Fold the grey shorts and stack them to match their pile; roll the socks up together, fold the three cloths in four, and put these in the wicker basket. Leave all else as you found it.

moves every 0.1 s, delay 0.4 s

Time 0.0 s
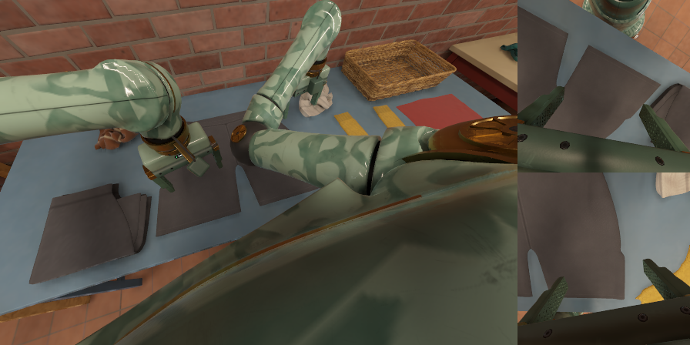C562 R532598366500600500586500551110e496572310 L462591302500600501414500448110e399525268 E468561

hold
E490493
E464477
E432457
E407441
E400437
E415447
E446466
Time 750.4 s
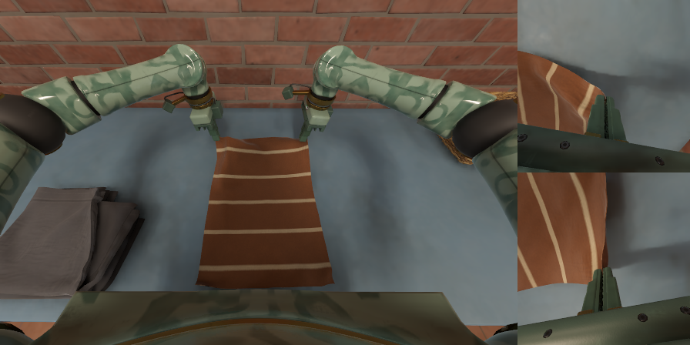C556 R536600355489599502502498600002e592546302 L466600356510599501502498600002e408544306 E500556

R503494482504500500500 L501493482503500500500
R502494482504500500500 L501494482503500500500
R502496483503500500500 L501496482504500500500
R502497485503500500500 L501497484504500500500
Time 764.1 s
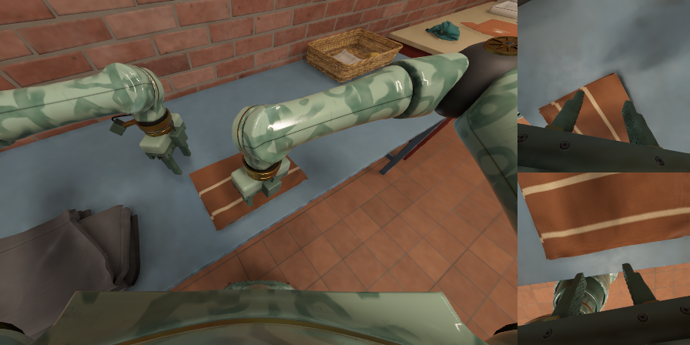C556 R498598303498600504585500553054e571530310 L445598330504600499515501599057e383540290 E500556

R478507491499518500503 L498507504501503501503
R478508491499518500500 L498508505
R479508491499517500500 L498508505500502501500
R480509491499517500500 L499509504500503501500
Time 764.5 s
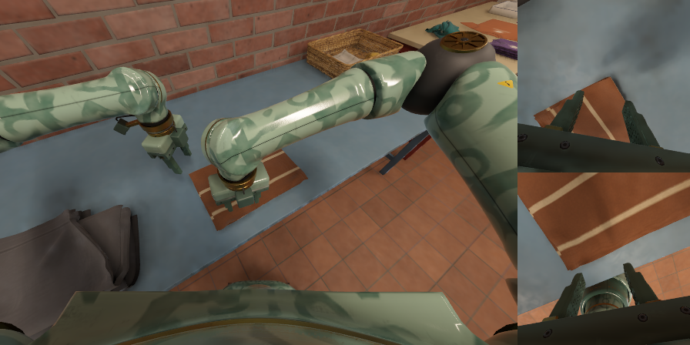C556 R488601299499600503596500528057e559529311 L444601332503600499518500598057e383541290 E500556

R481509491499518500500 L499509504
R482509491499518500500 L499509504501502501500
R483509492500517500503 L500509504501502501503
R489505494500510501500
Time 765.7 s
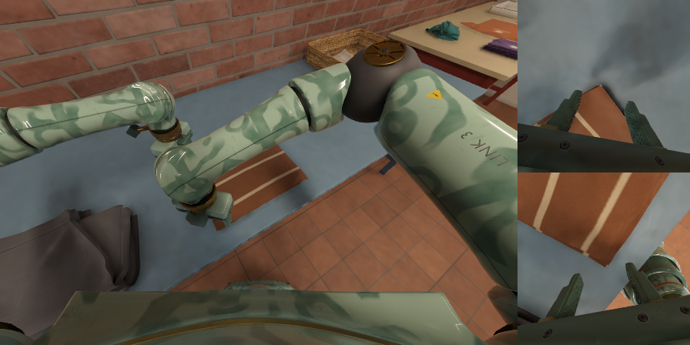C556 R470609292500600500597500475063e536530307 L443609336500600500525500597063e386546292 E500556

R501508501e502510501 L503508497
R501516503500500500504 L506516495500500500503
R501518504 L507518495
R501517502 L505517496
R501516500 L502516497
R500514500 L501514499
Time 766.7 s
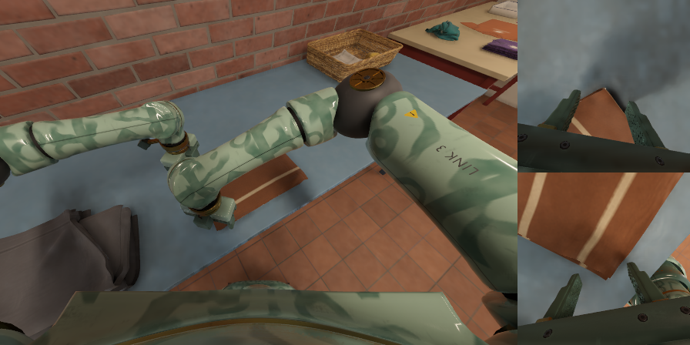C556 R471619294500600500597500475067e536537308 L445619334500600500525500597066e387551292 E500556

hold
L500499499
hold
R500500500 L500500500
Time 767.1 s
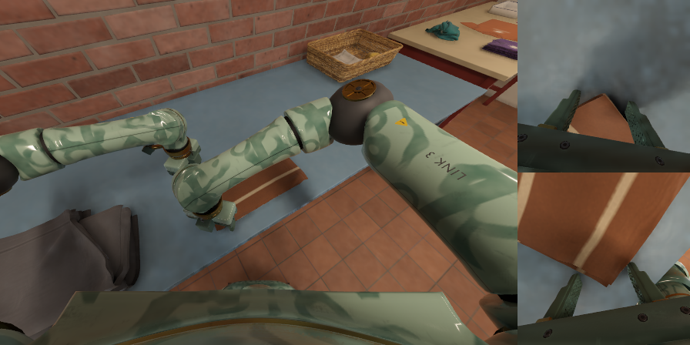C556 R471623293500600500597500475067e536541307 L445623334500600500525500597066e388554292 E500556

R500501500 L500501500
hold
hold
R500502500
L500502500
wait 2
R500502500499500499493 L500502499499500500493
hold
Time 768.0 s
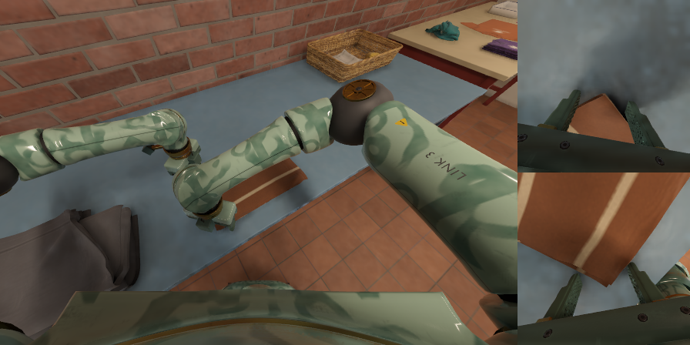C556 R471623294500600500597500475066e536541307 L445623334500600501525499597066e388554292 E500556

hold
L500502499499500500497
hold
hold
R501502500500500499490 L500502498499500500492
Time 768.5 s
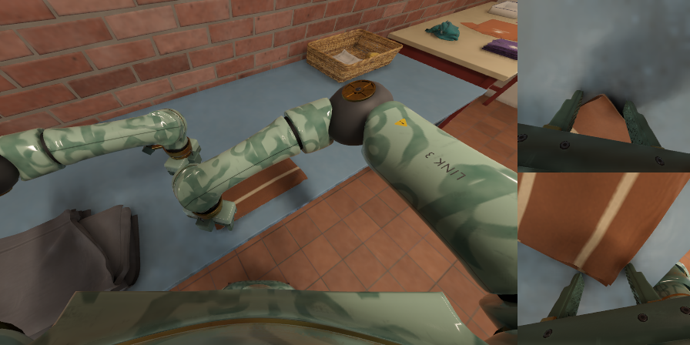C556 R470623294500600500597500475060e536541307 L445623334500600501525499597059e388554292 E500556

R501502501500500499490 L501502498
R501502502500500499490 L502502497499500500492
R501502503 L503502496
R502502504500501500493 L503502496499501500491
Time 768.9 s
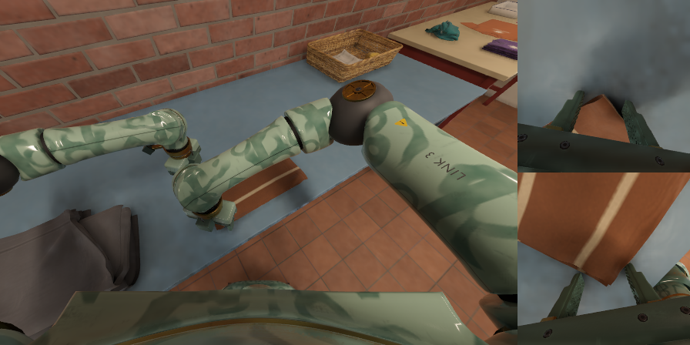C556 R470623294500600500597500475060e536541307 L445623335500600501525499597057e388554292 E500556

R501502505 L504502497
R501502505500500499493 L504502497499500500493
R501502506 L505502497
R502503506501500499492 L505502497499500500492
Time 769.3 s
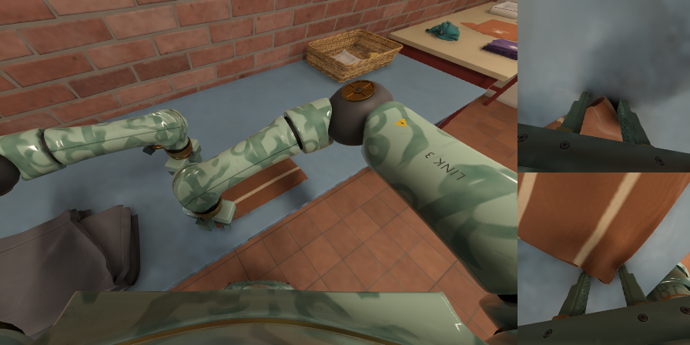C556 R470623294500600500597500476041e536541307 L446623334500600501524499597042e388554292 E500556

R501503506 L505502497
R501503506501501499492 L504502497499501499493
R501503507 L504502497
R502503507500501499495 L504502497499500500495
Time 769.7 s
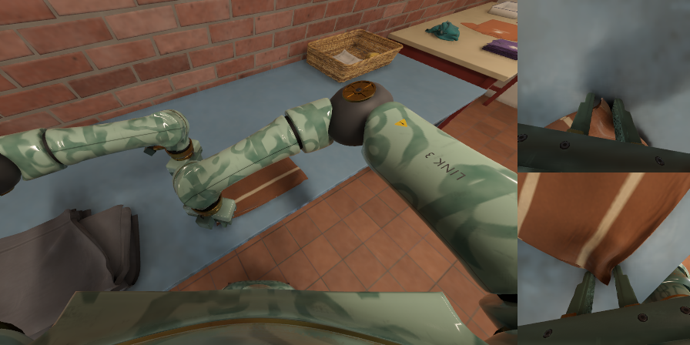C556 R470623295500600499597500476028e536541308 L447623333500600501524499597027e389554293 E500556

R502503507 L505502497
R502503507501500500495 L505502497499500500495
R502503507 L505502497
R501503506
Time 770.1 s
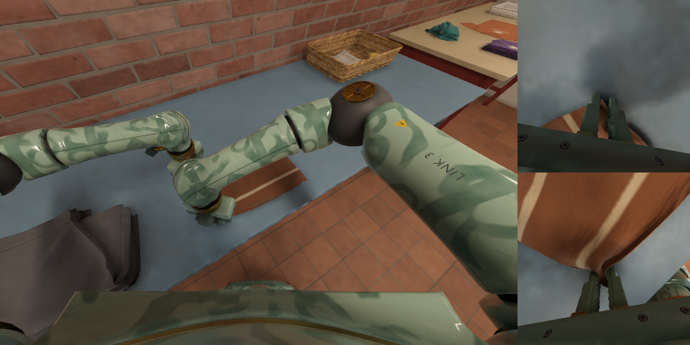C556 R470623297500600500597500475012e536542308 L448623333500600501525499597013e389554293 E500556

R501503505501501499500 L503502499
hold
hold
R502495505501498500500 L502494500499503499500
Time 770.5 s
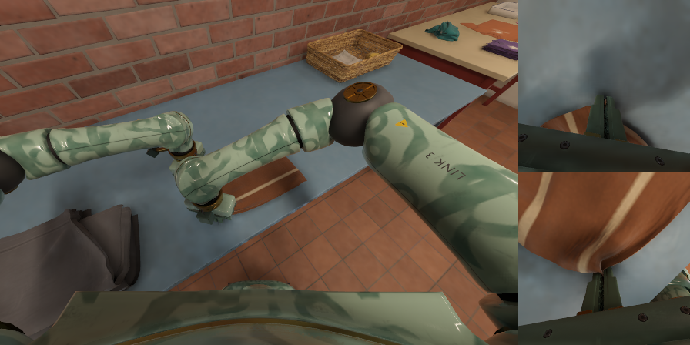C556 R470623298499600499597501476003e537542308 L449623332499600500524500597003e390554294 E500556

R502487506501496500500 L503486501499505499500
R502481502501493502500 L503480502499507500500
R503479501501491503500 L504479501497508501500
R504478502501490504500 L505478503496510501500
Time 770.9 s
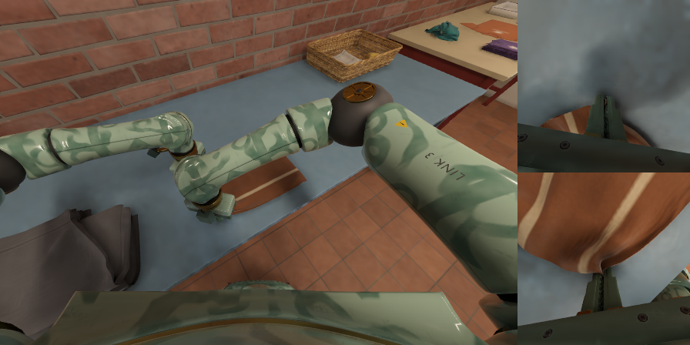C556 R470623298500600499597500475003e537542308 L449623332499600500524500597003e390554294 E500556

R506478504501490504500 L506478504495510500500
R507477505501490504500 L508476505495510500500
R507478505502491504500 L508477505496509501500
R505486503501494502500 L505486503498506501500
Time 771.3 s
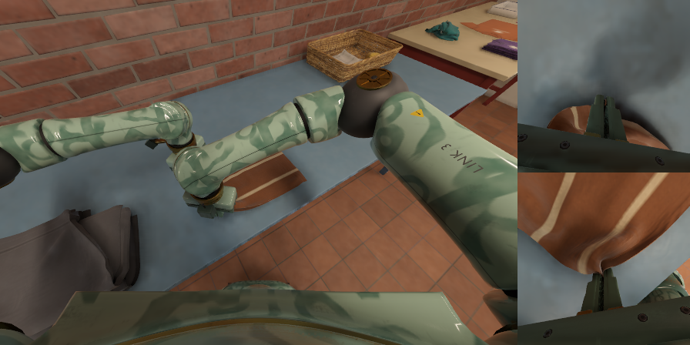C556 R471615300497600501599503486003e541536309 L451615332499600497535503593003e391549296 E500556

L502495501
hold
R500500499
hold
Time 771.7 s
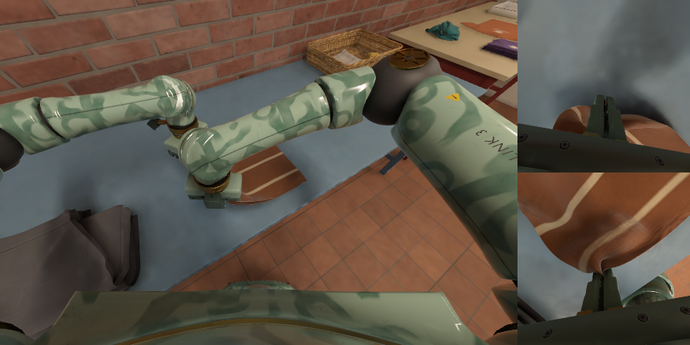C556 R474607302491600503600509499003e547533310 L454606334498600491547509588003e395545299 E500556

hold
hold
hold
B502497500
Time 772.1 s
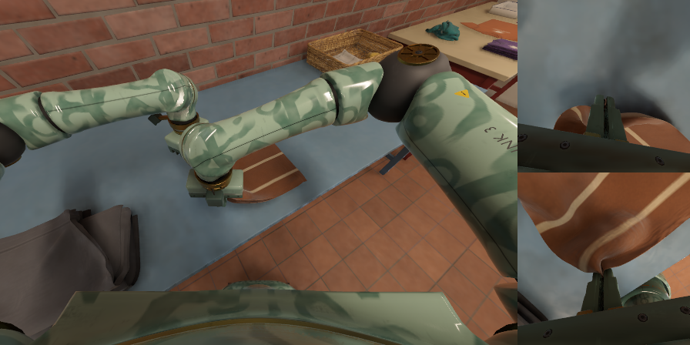C556 R474605302491600502600509501003e548532310 L454605334498600491549509587003e395544300 E500556

B506491500
L501500500 B510484500
B514478500
B517473500
B519469500
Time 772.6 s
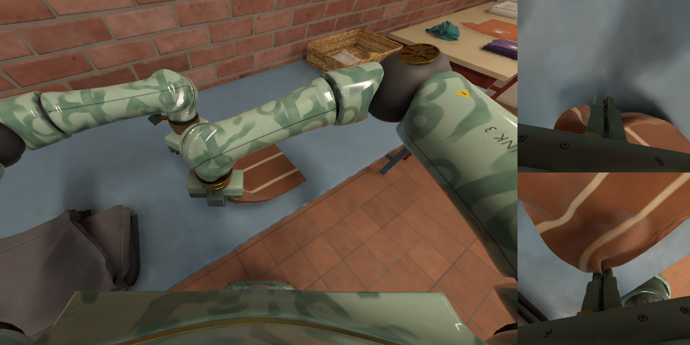C556 R474605302491600503600509501003e549532310 L454605334498600491549509587003e396544300 E500556

B521467500
B523464500
B523464499
B522465499
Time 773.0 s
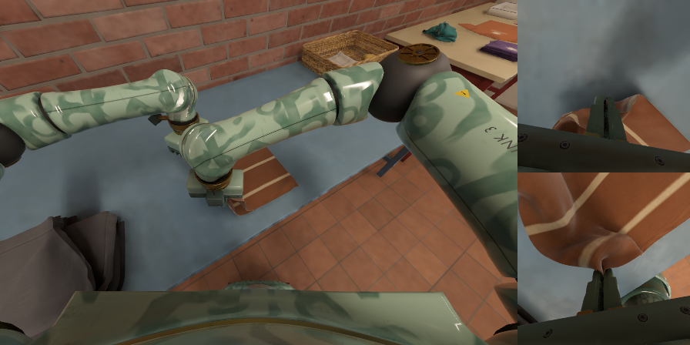C556 R474605302491600503600509501003e548532310 L454605334498600491549509587003e395544300 E500556

B520467500
B518470500
B516475500
B513481500
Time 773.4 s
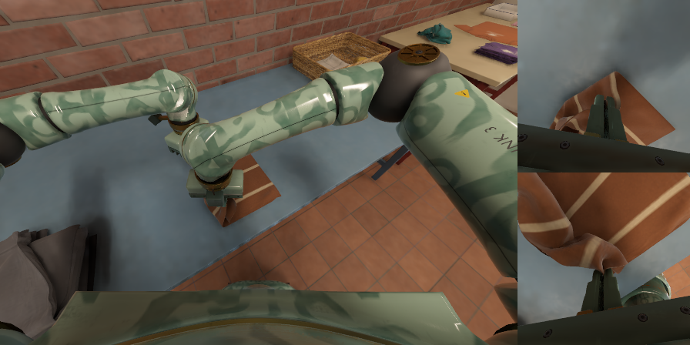C556 R474605302491600502600509501003e548532310 L454605334497600491549509587003e395544299 E500556

B509486500
B505492500
hold
hold
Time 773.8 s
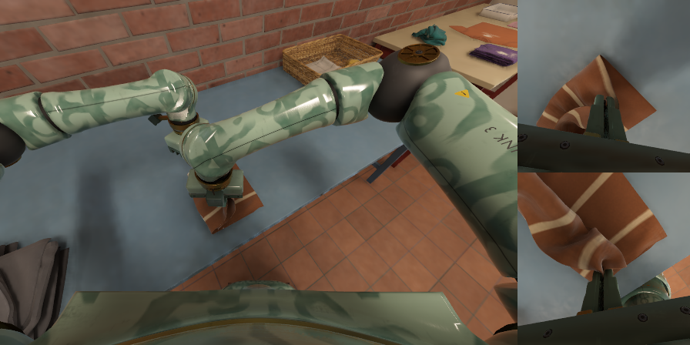C556 R474605302491600502600509501003e548532310 L454605334497600491549510587003e395544299 E500556

hold
hold
hold
hold
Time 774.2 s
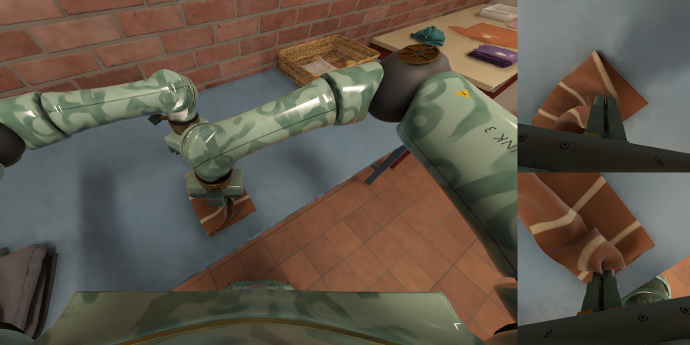C556 R474605302491600502600509501003e548532310 L454605334497600491549509587003e395544300 E500556

hold
hold
R497490497500495501500 L497490498499505501500
R494481495500490502500 L494481495498510501500
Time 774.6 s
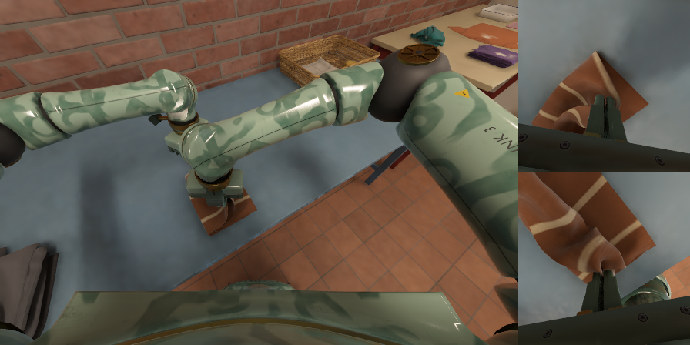C556 R474605302491600502600509501003e548532310 L454605334497600491549509587003e395544300 E500556

R491477493500489503500 L492477493498512501500
R490479492500489503500 L490479493498511501500
R488481492500488503500 L489481493497511501500
R487483491499488503500 L488482492497512502500
R486484491500487503500 L486483491497514501500
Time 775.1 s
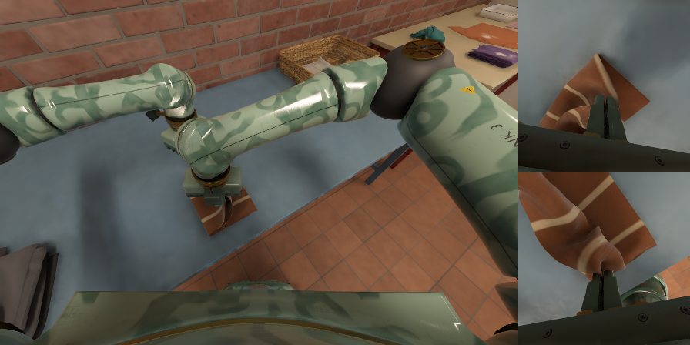C556 R473601301489599502599511508003e548530310 L453601333496599490555511583003e394542299 E500556

R485485490501486503500 L484485490497515501500
R482486489501485503500 L483487489496515501500
R480487488501485503500 L481487488496515500500
R479488487501485504500 L479488487497515500500
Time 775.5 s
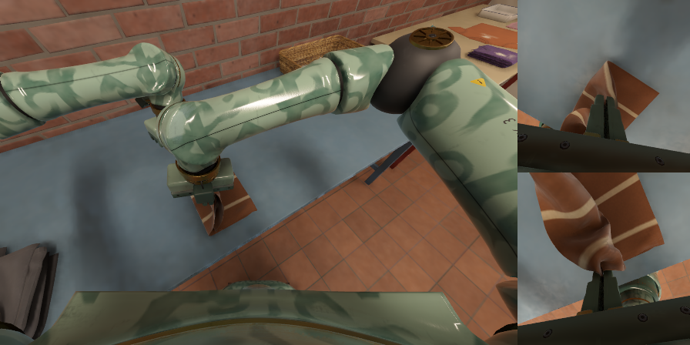C556 R468593298485599499596515525003e547528310 L448593330492599487568515572003e392537298 E500556

R480490486501486504500 L479490486497514501500
R487494490501491502500 L487494491498509501500
hold
L500499500
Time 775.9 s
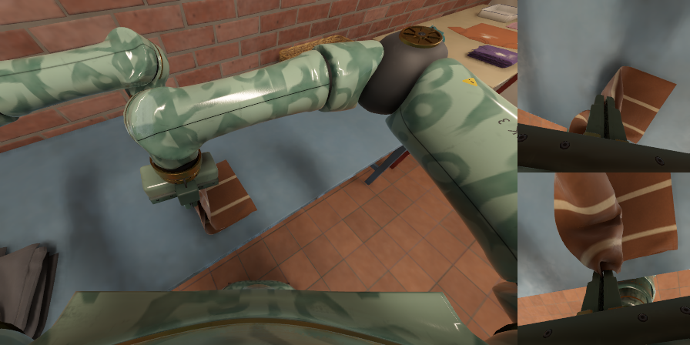C556 R459586293481598496586519548003e539528308 L440586325488598484584518552003e385533292 E500556

hold
hold
hold
hold
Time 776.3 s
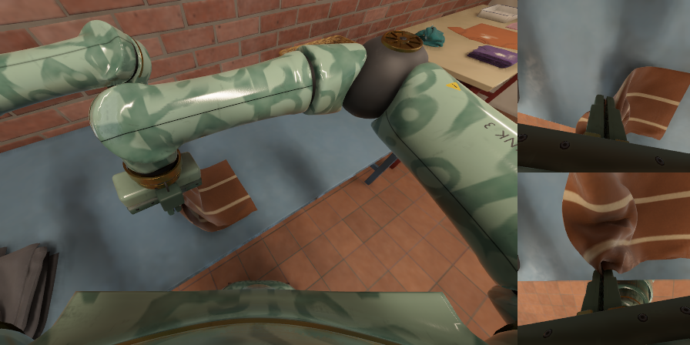C556 R454584290479598495580520557003e537528307 L435584322485598484589520542003e383533290 E500556

R498507499500494503500 L499508499497506501500
R497514498500488506500 L497515497494512502500
R497517498501485508500 L497517498493514503500
R499515498501486508500 L498514499494514503500
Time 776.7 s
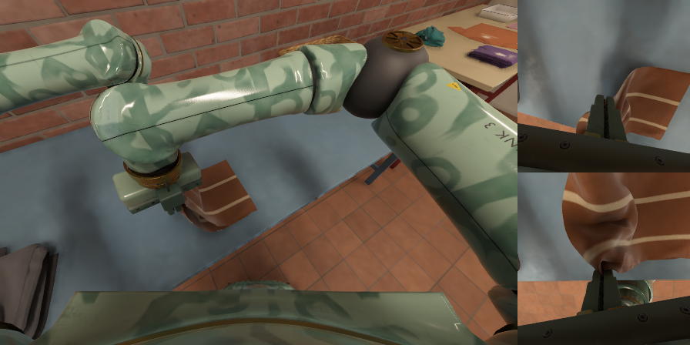C556 R454584290479598495580520557003e537528307 L435584322485598484588520542003e383532290 E500556

R503512500500489506500e512526502 L503512501495512502500
R508510504500492505500 L508510504496508502500
R514509509500493504500 L514509508497507502500
R519508511501493504500 L519508511497507502500
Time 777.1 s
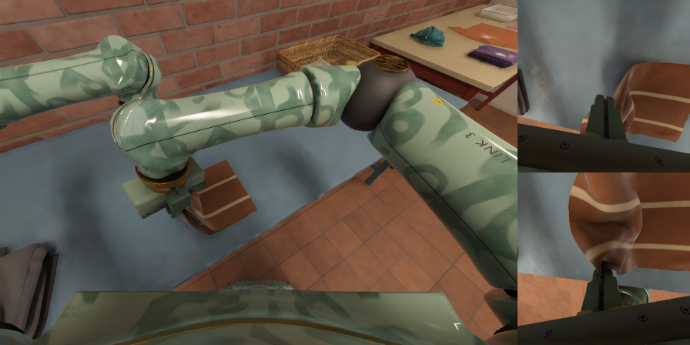C556 R453589289473596492569525568003e539536308 L434590322480596479593525528003e385535292 E500556

R521508512501494504500 L522507512497507501500
R521508512500494504500 L522508512497506501500
R520508511500495503500 L520509511497505501500
R518509510500496502500 L518509511498503501500
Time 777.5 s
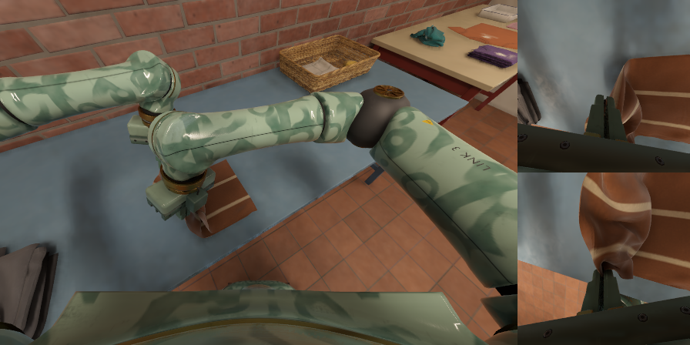C556 R458595292466593488555530578003e549547309 L438595324473593476595530511003e394538299 E500556

R517510510500497502500 L517510510498503501500
R517511510500498502500 L517511510498503501500
R518511510500498503500 L518511510498503501500
R518511510500497503500 L518510510499503501500
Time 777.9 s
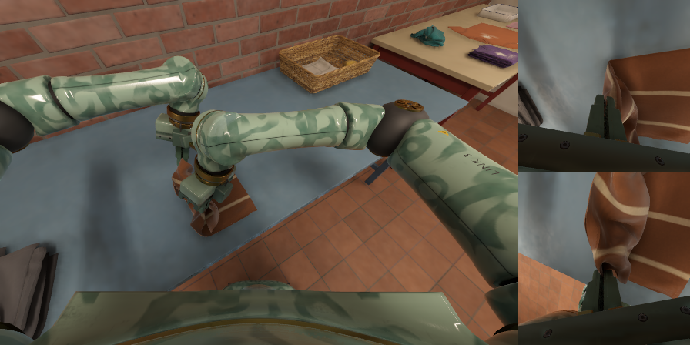C556 R466598297462591486547532582003e560552309 L447598329469591473595533502003e405541305 E500556

R518511509500497502500 L518511510499503501500
R516510509500498502500 L516511510499502501500
R510506505 L510507506
R504502501 L503502501500501500500
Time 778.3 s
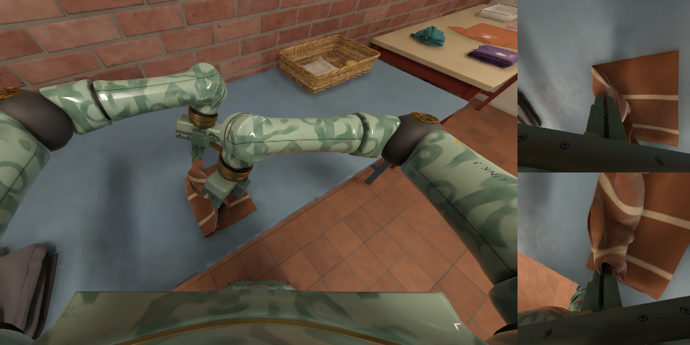C556 R473603301460590485544534583003e568556307 L454603333467590472594534498003e413544308 E500556

R500500499500499500500 L500499499
hold
hold
hold
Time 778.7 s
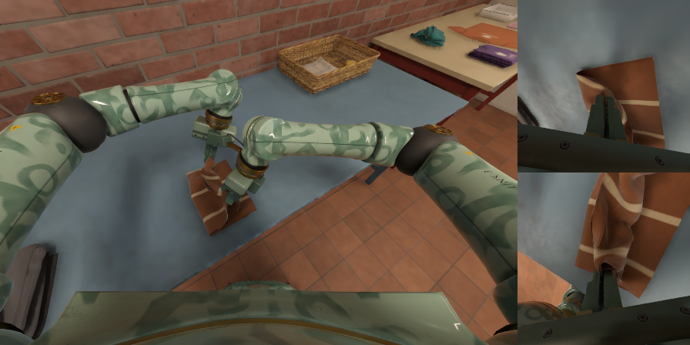C556 R480607304457589483540535585003e575560305 L460607337464589471593536494003e422547310 E500556

hold
R490495494 L490495494
R480491488 L480490488
R476490486 L476490485
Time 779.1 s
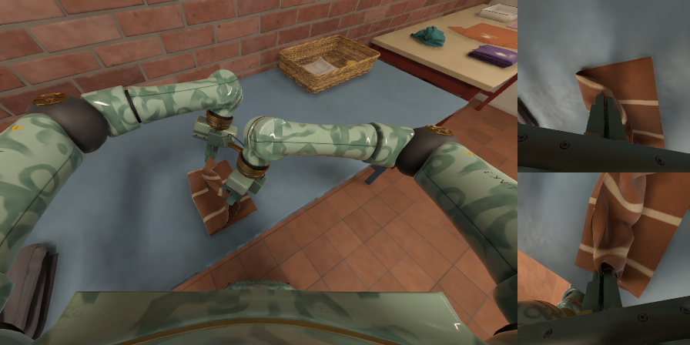C556 R480607304457589483539535585003e575560305 L460607337464589471593535494003e422547310 E500556

R478493487 L478494486
R481496488 L482496488
R482498488 L483498489
R484499489 L483499489e483502492
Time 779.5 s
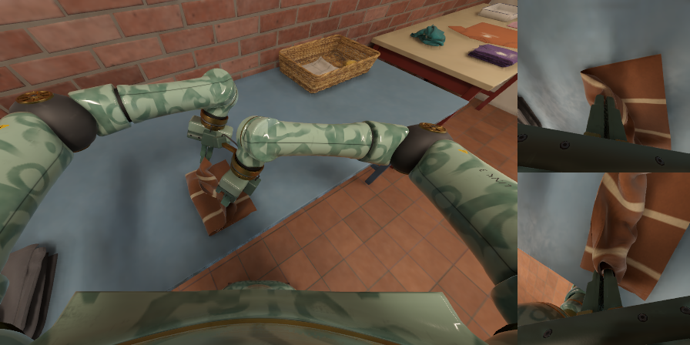C556 R475605302458589483539535585003e571559306 L456605335464589472593535494003e416545309 E500556

R486500491 L485500490
R492500494 L492500494
hold
hold
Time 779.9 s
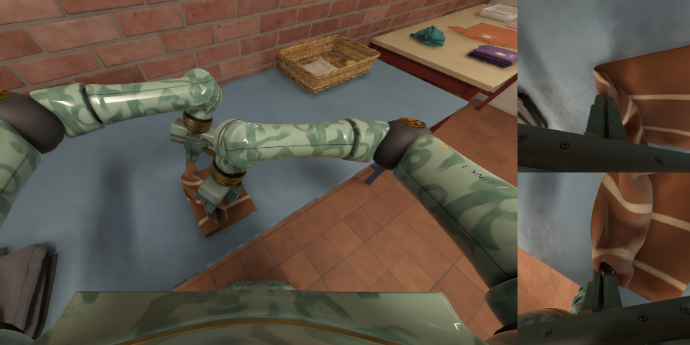C556 R467603297458589483539535585003e562558307 L447603330465589471593535494003e407543306 E500556

L500499500
hold
hold
hold
